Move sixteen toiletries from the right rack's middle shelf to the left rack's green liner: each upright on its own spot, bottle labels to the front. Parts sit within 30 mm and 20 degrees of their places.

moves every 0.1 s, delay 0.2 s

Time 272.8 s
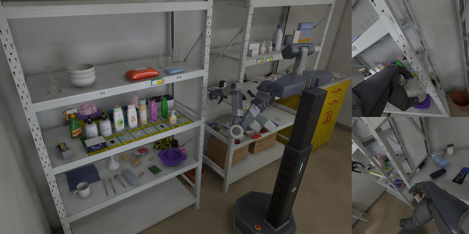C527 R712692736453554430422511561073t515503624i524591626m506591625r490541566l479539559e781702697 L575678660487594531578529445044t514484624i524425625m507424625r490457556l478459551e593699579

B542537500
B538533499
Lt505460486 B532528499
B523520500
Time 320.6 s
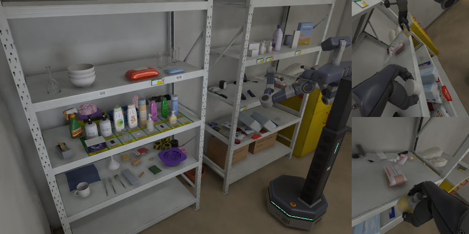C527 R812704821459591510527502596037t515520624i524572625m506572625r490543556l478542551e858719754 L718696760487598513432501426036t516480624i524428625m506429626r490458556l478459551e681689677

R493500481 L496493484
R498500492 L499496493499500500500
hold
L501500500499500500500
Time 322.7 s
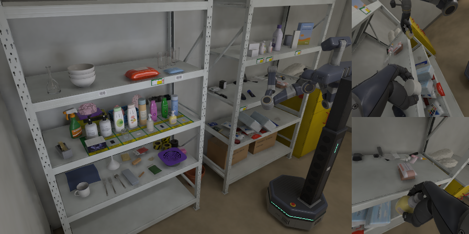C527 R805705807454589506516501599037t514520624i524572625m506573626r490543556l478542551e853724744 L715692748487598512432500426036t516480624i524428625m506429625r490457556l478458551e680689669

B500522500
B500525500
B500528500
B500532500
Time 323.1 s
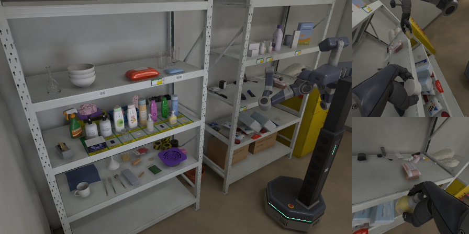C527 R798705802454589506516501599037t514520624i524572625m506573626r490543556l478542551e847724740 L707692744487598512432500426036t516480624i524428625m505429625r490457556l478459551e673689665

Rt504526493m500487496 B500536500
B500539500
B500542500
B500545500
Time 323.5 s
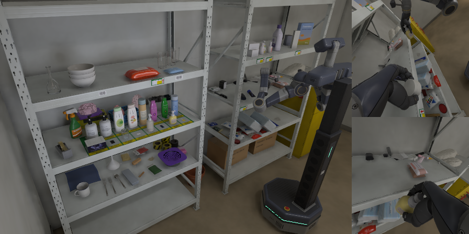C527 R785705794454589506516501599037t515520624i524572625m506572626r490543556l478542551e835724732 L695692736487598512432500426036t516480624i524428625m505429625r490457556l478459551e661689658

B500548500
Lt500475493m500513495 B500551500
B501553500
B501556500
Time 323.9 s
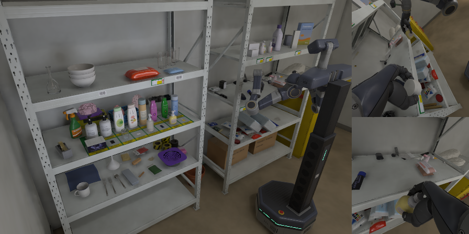C527 R767705784454589506516501599037t515520624i524572625m507572626r490543556l478542551e818724722 L677692725487598512432500426036t516480624i524428625m505429625r490457556l478459551e644689647

B500558500
B500560500
B500562500
B500564500
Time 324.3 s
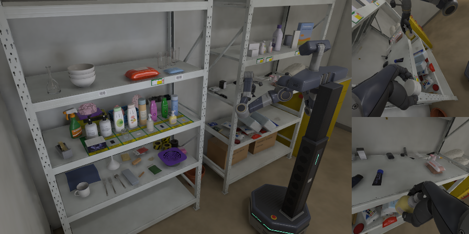C527 R748705772454589506516501599037t515520624i524572625m507572626r490543556l478542551e796724709 L658692714487598512432500426036t514480624i524428625m505429625r490457556l478459551e623689635

B500566500
B500567500
B500568500
B500568500
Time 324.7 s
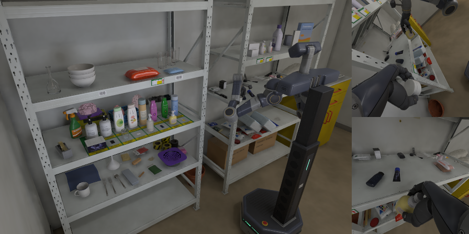C527 R721705755454589506516501599037t515520624i524572625m507572626r490543556l478542551e772724694 L630692697487598512432500426036t514480624i524428625m505429625r490457556l478459551e598689620

B501569500
B501570500
B500570500
B500570500
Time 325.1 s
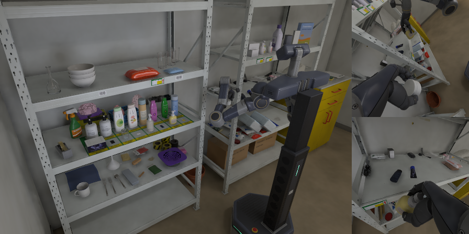C527 R694705739454589506516501599037t515520624i524572625m507572626r490543556l478542551e746724679 L604692681487598512432500426036t514480624i524428625m505429625r490457556l478459551e572689604

B500569500
B500569500
B500569500
Lt502475493i499512497 B500568500
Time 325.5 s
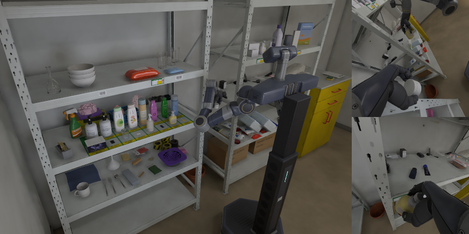C527 R667705723455589507516501599037t515520624i524572625m507572626r490543556l478542551e719724662 L577692665487598512432500426036t514480624i524428625m505429625r490457556l478459551e545689588

B500566500
B500565501
B500564500
B500562500
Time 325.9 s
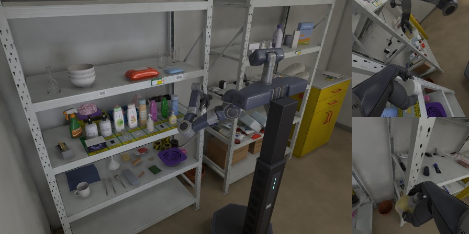C527 R641705707455589507516501599037t515520624i524572625m507572626r490543556l478542551e693724646 L551692649487598512432500426036t514480624i525429625m505429625r490457556l478459551e519689572

B500560500
B500558500
B501556500
B501553500
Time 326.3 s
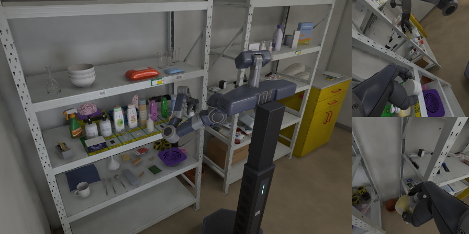C527 R618705693455589506516501599037t515520624i524572625m507572626r490543556l478542551e669724632 L527692635487598512432500426036t514480624i525429625m505429625r490457556l478459551e495689557

Lt503475494 B500550500
B500548500
B500545500
B500542500
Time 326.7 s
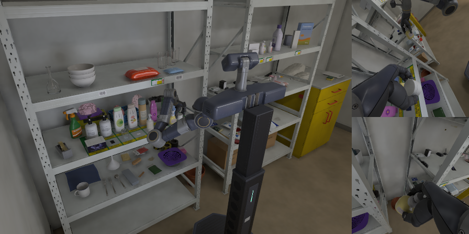C527 R597705681455589506516501599037t515520624i524572625m507572626r490543556l478542551e648724620 L507692623487598512432500426036t515480624i525429625m505429625r490457556l478459551e475689545

B500538500
B500535500
B500532500
Rt501526493i499487497m499487496 B500528500
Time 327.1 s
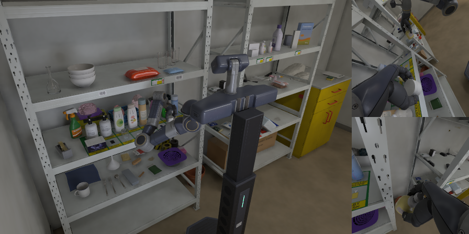C527 R582705671455589507516501599037t515520624i524572625m507572626r490543556l478542551e632724610 L491692613487598512432500426036t515480624i525429625m505430625r490457556l478459551e459689535

B500524500
B500521500
B500517500
B500513500
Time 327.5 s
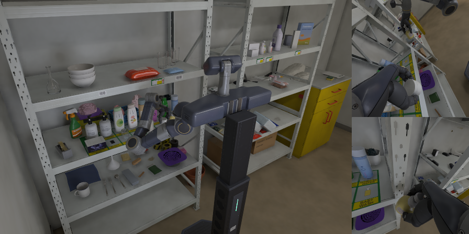C527 R572705665455589507516501599037t515520624i524572625m506572626r490543556l478542551e621724603 L481692607487598512432500426036t515480624i525429625m505430625r490457556l478459551e448689528

B500509500
B500506500
hold
hold
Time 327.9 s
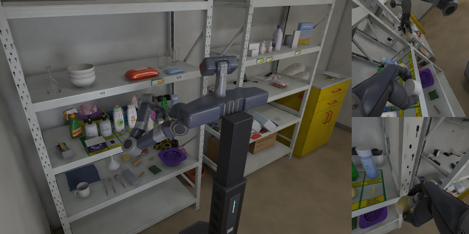C527 R567705662455589507516501599037t515520624i524572625m506572626r490543556l478542551e616724600 L477692604487598512432500426036t515480624i525429625m505430625r490457556l478459551e442689525

R491501497500498499500 L493503503500499500500
R478502493501495497500 L483507508500497500500t503474493i497512497m501513496
R468502490502491494500 L472511511500493500500
R462503490503489492500t503526493 L465515513500490500500
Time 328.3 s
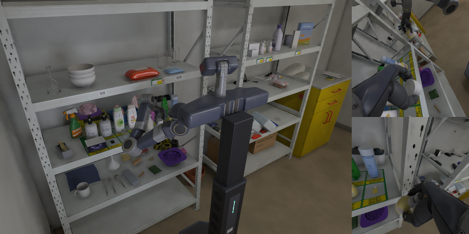C527 R564705662456589505513501599037t514520624i524572625m506572626r490543556l478542551e615724600 L474693605487598512433500425036t515480624i525429625m505430625r490457556l478459551e442689525

R460504494503487491500 L462518515500487500500
R460505499503486490500e495485536 L461519516500486500500
R459506509502485491500e492480539 L461521515500486500500e502504498
R457507519500484492500e486478538 L463522515500487500500e502503500
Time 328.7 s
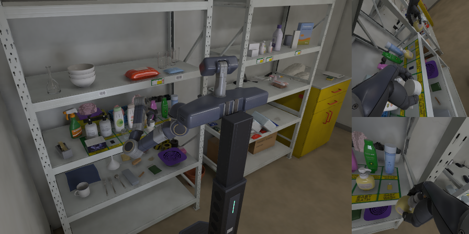C527 R547707659467594502495496600037t515520624i524572625m506572626r490543556l478542551e613721609 L458700612486599509447500415036t516480624i523428625m506429625r490457556l478459551e444692524

R459507526499485493500e484477535 L466522518500488501500e502502506
R463505530499485495500e485477531 L471521521500488501500e501502511
R471503532499486496500e487479526 L478519522500489501500e500501514
R479503531499487496500e488481521 L485518521500491501500
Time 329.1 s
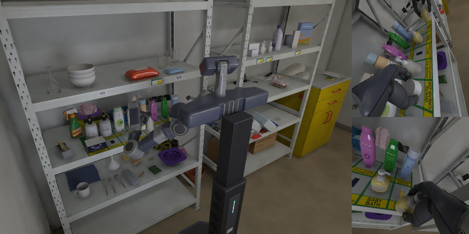C527 R529711668480598496472498596037t515520624i524572625m506572626r490543556l478542551e608711626 L442710620485599505464499407036t516480624i523428625m506429625r490457556l478459551e445693524

R486506525500490497500e492486514 L491519516500493501500
R491510518501492498500 L495520510501495501500t501474493
R496514510501495499500 L498518504
R500517503 L500515500
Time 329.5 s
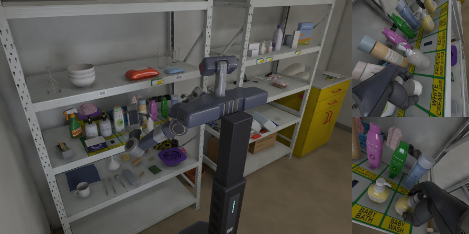C527 R520714680488599491455502589037t515520624i524572625m506572626r490543556l478542551e602702636 L435720628484599502477499403036t516480624i523428625m506429625r490457556l478459551e445694530

R501515500 L501512499500500500500
R502510500 L501509499
R502505500 L502505500
hold
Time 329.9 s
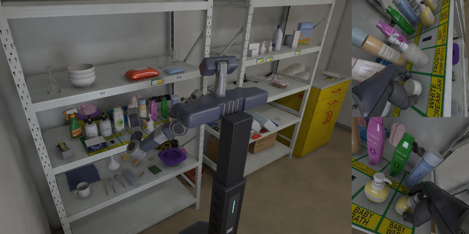C527 R519721682488599492452502588037t515520624i524572625m506572625r490543556l478542551e602704635 L434726629484599503478499402036t516480624i523429625m506429625r490457556l478459551e447697530

hold
R500500500500500500500
hold
R501500500
hold
R501499500
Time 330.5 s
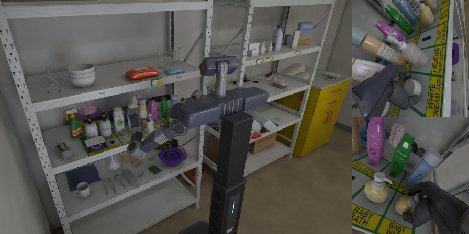C527 R519721682488599493452501588037t515520624i524572625m506572625r490543556l478542551e602705634 L434727629483599503478499402036t516480624i523429625m506430625r490457556l478459551e448698530

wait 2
Lt500474493i499512498
hold
R500500499t502513498i499494499m500493498 Lt500487497i499506499m500506498
Rt500499500i500499500m500499500 Lt501500500i499500500m500501500
Rt500499500i500502500m500502500 Lt501501500i499498500m500499500
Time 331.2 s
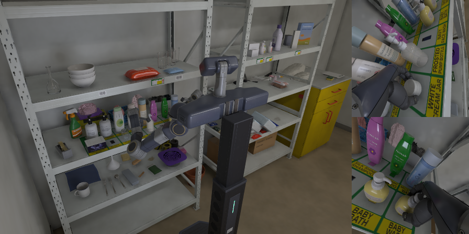C527 R519721682488599492452501588037t515520624i524572625m506572625r490543556l478542551e602705634 L434727629483599503478499402036t515480624i524429625m506429625r490457556l478459551e448698530

Rt500498500i500503500m500503500 Lt501502500i500497500m500497500
Rt500498500i500504500m500504500 Lt501503500i500496500m500496500
Rt500493500i500508500m500508500r500499502l500499501 Lt500507500i500492500m500491500r500501502l500501501
Rt500491500i500511500m500511500r501497503l501498505 Lt500511500i500488500m500487500r500500504l501503503
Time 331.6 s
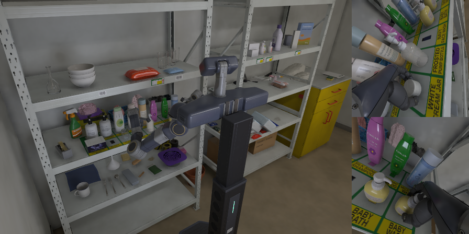C527 R519721682488599492452501588042t515517624i524574625m506574626r490543556l478542551e602705634 L434727629484599503478499402041t515483624i523427625m506428625r490457556l478459551e448698530

Rr500498506l500499503 Lt500508500r500501504l501502505
Rr500499504l501498505 Lt500504500r500503504
Rr500500503l501499504 Lr500503504
Rr500500502 Lr500501504l500499503
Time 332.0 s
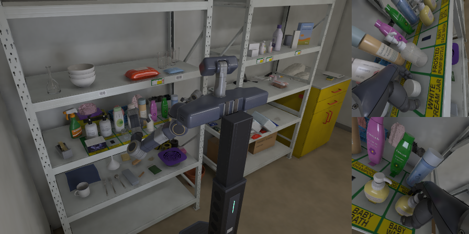C527 R519721682488599492452501588061t515509624i524584625m506585626r490540559l478540554e602705634 L434727629484599503478499402062t515493624i523415625m506415625r490457559l479461554e448698530

Rr500500502 Lr500499503
R502497500r500500502l500500502 L501497499r500500502l500500502
R503493500499501499500r500500502 L502493499r500500502l500500501
R504486500r500500502 L502489498l500500501
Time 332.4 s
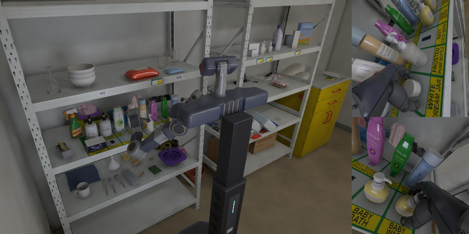C527 R519721682488599492452501588063t515507624i524586625m506586625r490540563l479539558e602705634 L434727629484599503478499402065t515493624i523414625m506413625r490460564l478460558e448698530

R503478501 L503486498
R504472501500500501500 L504484497500499500500
R505468500499500502500 L504483496501498499500l501501501
R505468498500501505500 L503482493501496498500
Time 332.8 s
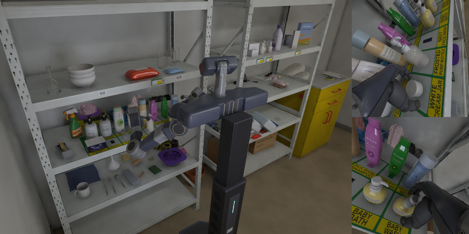C527 R520717683489599491453502588063t515507624i524586625m506586625r490540565l478539560e601702637 L435724629484599503478499402065t515493624i523414625m506413625r490460566l478460559e447697530

R505470494500503509500e505496503 L504482488501493498500
R507473490501505512500 L504482482502491497500
R508475486503506514500 L505482476503490496500
R507477482504507515500 L506482472503490495500
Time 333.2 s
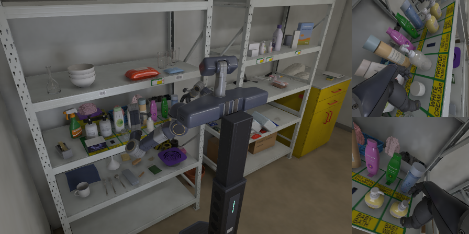C527 R521701682481598491455499589063t515507624i524586625m506586625r490540566l478539560e602698640 L436716626486599503484501401065t515493624i523414625m506413625r490460566l479461560e446696528

R507480479505507516500 L507482469502490495500e504504479
R509483474504506516500 L508483468502489495500e505504479
R512484469502504516500 L510484469502489495500e507506481
R516488466497501515500 L511484470502489495500e508507483
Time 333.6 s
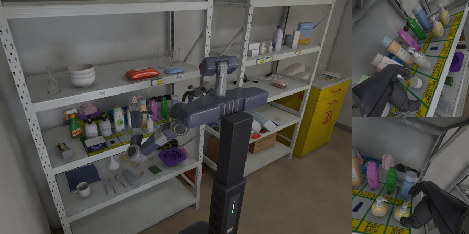C527 R523691675458591501466484593063t515507624i524586625m506586625r490540566l478539560e606705633 L439708614492599506500506400065t515493624i523414625m506413625r490460566l479461560e448698520

R521495465492498513500 L513485471502488496500e508506485
R524499466488496511500 L513486474502488496500e507504487
R524500470486495509500 L512487477501489496500
R522496474485495508500 L511489478501489496500
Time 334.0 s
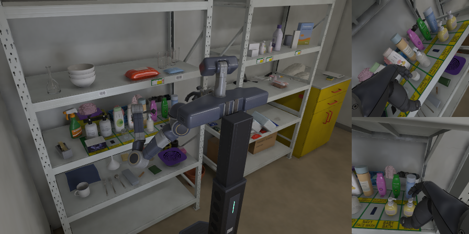C527 R529685661439579499473480594063t515507624i524586625m506586625r490540566l478539560e609716620 L443701601497600509519509402065t515493624i523414625m506413625r490460566l479461560e452702511

R520487477486496508500 L510491479501489496500
R517478480489498507500 L509491480501489496500
R515470481494499505500 L510491480500491497500
R512468483497500503500e510481529 L510492481500493498500
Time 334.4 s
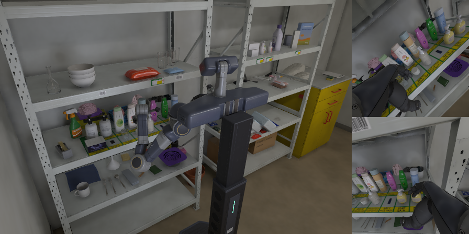C527 R538682648429567480470496595063t515507624i524586625m506586625r490540566l478539560e611719613 L448696591502599511536510407065t515493624i523414625m506413625r490460566l479461560e455703507

R510473487e510479527 L509493484501495498500
R507483492e506485518 L506495489
R503492496e502494508
Re500499503 L501499499
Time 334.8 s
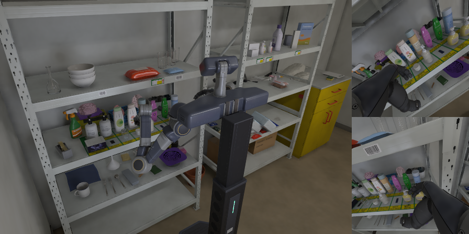C527 R543669641425562476470500595063t515507624i524586625m506586625r490540566l478539560e615712623 L452693583504599513547510412065t515493624i523414625m506413625r490460566l479461560e457704504

hold
hold
B500499500
B500496500
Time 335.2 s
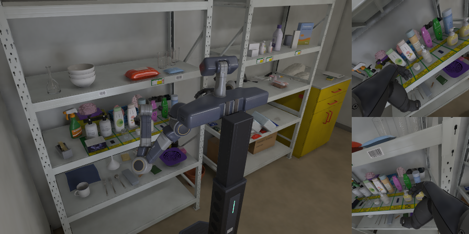C527 R544668640425562476470500595063t515507624i524586625m506586625r490540566l478539560e616710625 L453692582504599513547509412065t515493624i523414625m506413625r490460566l479461560e457704503

B500492500
B500488500
B500484500
B500480500
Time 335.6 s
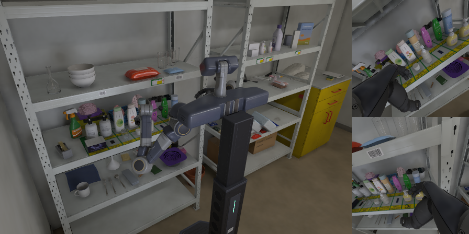C527 R545667641425562476469500595063t515507624i524586625m506586625r490540566l478539560e617710626 L453692583505599513547509412065t515493624i523414625m506413625r490460566l479461560e458704504

B500476500
B500472500
B500468500
B500465500
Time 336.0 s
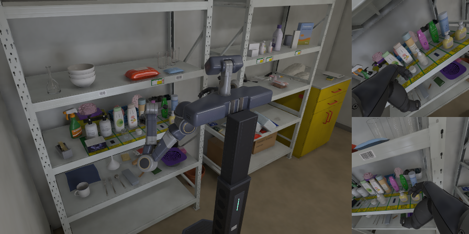C527 R552668645425562476469500595063t515507624i524586625m506586625r490540566l478539560e625710631 L461692588505599513547509412065t515493624i523414625m506413625r490460566l479461560e465704509

B500462501
R502500500 B500458501
B500454500
B500451500
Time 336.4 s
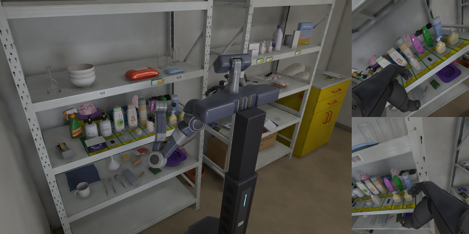C527 R565668653425562476469500595063t515507624i524586625m506586625r490540566l478539560e638710639 L474692595505599513547509412065t515493624i523414625m506413625r490460566l479461560e479704517

R503500500500500501500 B500449500
B500446500
B500444500
B500441500
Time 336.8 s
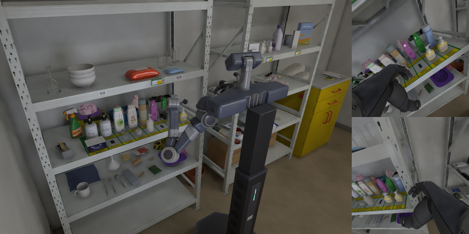C527 R584668665425562476469500595063t515507624i524586625m506586625r490540566l478539560e656710650 L493692607505599513548509413065t515493624i523414625m506413625r490460566l479461560e497704528

B500439500
B500437501
B500435501
B500433500
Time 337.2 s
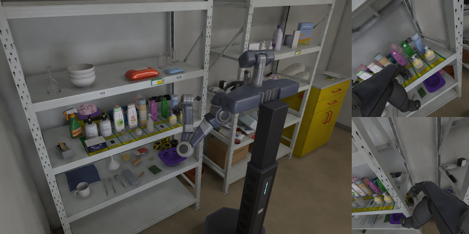C527 R606668678425562476469500595063t515507624i524586625m506586625r490540566l478539560e678711663 L515692620505599513548509413065t515493624i523414625m506413625r490460566l479461560e520704542

B500432500
B500431500
B500430500
B500430501
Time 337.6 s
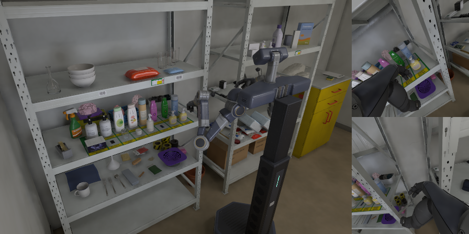C527 R631668694425562476469500595063t515507624i524586625m506586625r490540566l478539560e703711679 L540692636504599513548509413065t515493624i523414625m506413625r490460566l479461560e545704557

B500430501
B500429500
B500429500
B500429500
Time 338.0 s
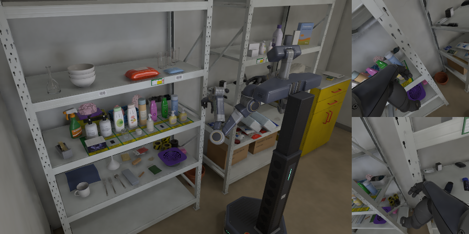C527 R658668710425562476469500595063t515507624i524586625m506586625r490540566l478539560e730711696 L567692652504599513548509413065t515493624i523414625m506413625r490460566l479461560e572704573

B500430500
B500431501
B500432501
B500433500
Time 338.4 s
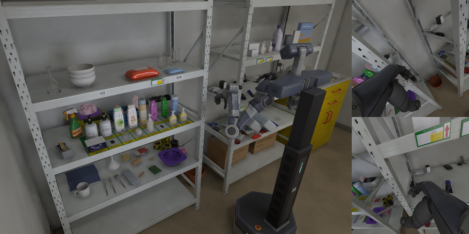C527 R685668727425561476469500595063t515507624i524586625m506586625r490540566l478539560e757711712 L594692669504599513548509413065t515493624i523414625m506413625r490460566l479461560e599704590

B500434500
B500436500
B500438500
B500440500
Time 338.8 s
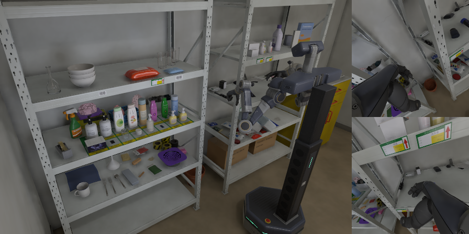C527 R711668743425561476469500595063t515507624i524586625m506586625r490540566l478539560e783711728 L620692685504599513548509413065t515493624i523414625m506413625r490460566l479461560e625704606

B500442501
B500445501
B500448500
B500450500
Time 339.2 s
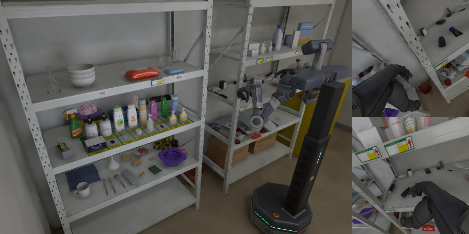C527 R734668757425561475469500595063t515507624i524586625m506586625r490540566l478539560e806711743 L643692699504599513548509413065t515493624i523414625m506413625r490460566l479461560e648704620

B500453500
B500457500
B500460500
B500463500
